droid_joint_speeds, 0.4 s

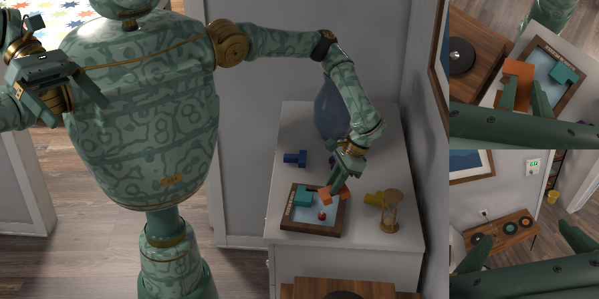R joints 103 63 -45 129 -125 108 -6, 379 -221 665, 77 34 -54, 52 -82 24, 110. L joints -10 76 -15 101 122 -85 102, 271 416 147, -13 -41 -90, -95 32 -1, 24. Torso joints 604. Base. Camera 1218 -349 1118, -75 35 -57, 47 88 -7

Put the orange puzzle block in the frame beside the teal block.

[-0.02, 0.01, 0.01, 0.02, 0.00, -0.01, 0.01, 0.00, -0.73, -0.13, 0.23, 0.30, -0.53, 1.22, 0.67, 0.99, 0.005, 0.000, 0.000, 0.000]
